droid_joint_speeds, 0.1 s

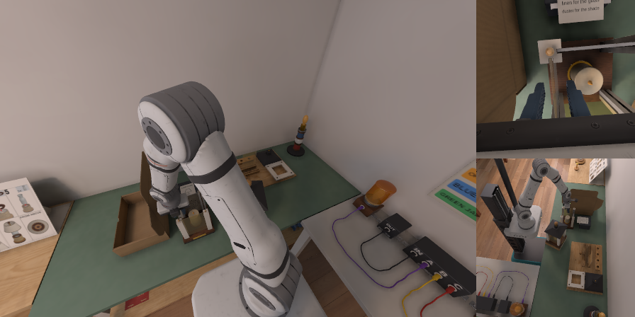R joints -33 24 129 -17 19 49, 436 218 147, 18 0 -98, -1 -100 0, 30. Torso joints 481. Base. Camera 1 118 799, 68 -29 -67, -39 -92 0

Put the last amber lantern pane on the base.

[-0.02, -0.04, 0.01, 0.01, 0.03, 0.01, 0.73, 0.000, 0.000, 0.000, 0.00]
